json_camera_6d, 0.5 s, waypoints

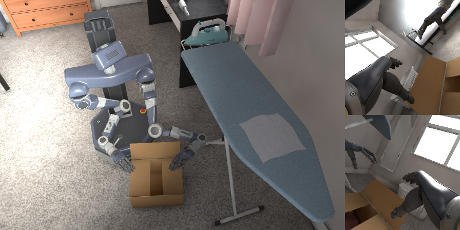R -258 320 1561, 61 75 24, 38 -2 -93, 96, tips 15 -12 123, 21 106 124, 4 106 125, -13 107 122, -28 104 102. L 27 326 1555, -37 92 10, 63 17 76, 96, tips 15 12 123, 21 -106 124, 4 -106 125, -12 -107 121, -28 -104 102. Camera 1821, 0 -64 -77
{"right": {"position": [-0.258, 0.320, 1.561], "rotation": [0.694, -0.656, 0.297, 0.379, -0.017, -0.925], "gripper": 0.096, "thumb": [0.015, -0.012, 0.123], "index": [0.021, 0.106, 0.124], "middle": [0.004, 0.106, 0.125], "ring": [-0.013, 0.107, 0.122], "little": [-0.028, 0.104, 0.102]}, "left": {"position": [0.027, 0.326, 1.555], "rotation": [-0.684, -0.346, 0.642, 0.629, 0.167, 0.759], "gripper": 0.096, "thumb": [0.015, 0.012, 0.123], "index": [0.021, -0.106, 0.124], "middle": [0.004, -0.106, 0.125], "ring": [-0.012, -0.107, 0.121], "little": [-0.028, -0.104, 0.102]}}

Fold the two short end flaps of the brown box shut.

{"done": true}
